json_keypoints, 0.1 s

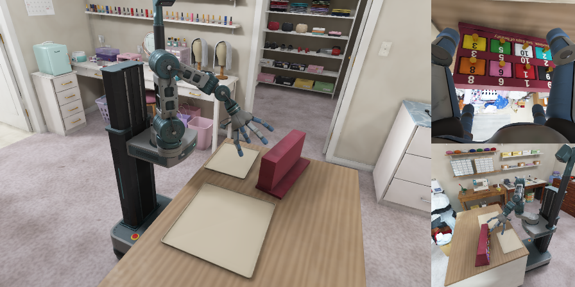R 515 58 174, 67 5 -74, 47 74 47, 160, tips 0 -92 157, 91 0 158, 0 92 158, -92 0 157. Base. Camera 765 -961 744, -35 79 -50, 90 43 5
{"arm": {"points": [434.8, 52.7, 263.0, 472.2, -8.8, 131.2, 557.6, 125.4, 216.3], "thumb": [0.0, -91.7, 157.2], "index": [91.5, 0.0, 157.6], "middle": [0.0, 92.1, 157.6], "ring": [-91.8, 0.0, 157.4]}, "base": [0.0, 0.0, 0.000]}

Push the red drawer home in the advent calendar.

{"done": true}
